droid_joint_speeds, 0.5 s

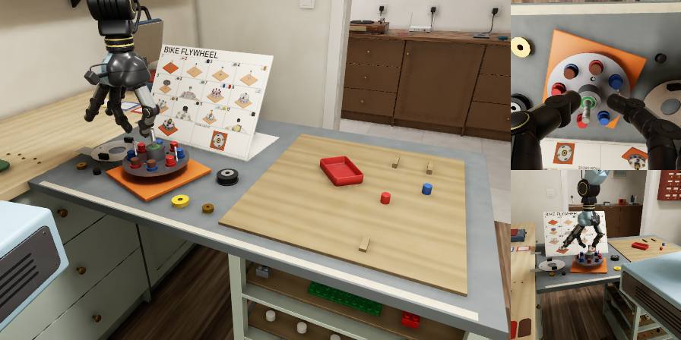R joints 4 31 17 114 -14 37 -54, 644 102 151, 0 1 -100, 24 97 0, 30, tips 0 -30 175, 30 123 158, 0 24 177, -30 120 161. Torso joints 549. Camera -69 -413 474, 84 25 -48, 28 -96 -2

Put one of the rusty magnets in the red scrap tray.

[0.16, 0.09, 0.22, 0.08, -0.29, -0.08, -0.77, 0.80, 0.000, 0.004, 0.000, 0.000, -0.001, -0.001, 0.000, 0.004, 0.002, 0.000, 0.001, 0.001, 0.000]
